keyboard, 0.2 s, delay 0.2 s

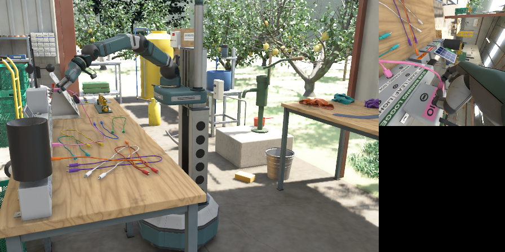R -546 217 1374, -72 66 -20, 28 1 -96, 5, tips 19 32 107, 22 60 109, 7 45 63. Base. Camera 482, 0 25 97, 100 -1 0

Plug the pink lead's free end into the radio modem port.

> a1 f17 w6 x5
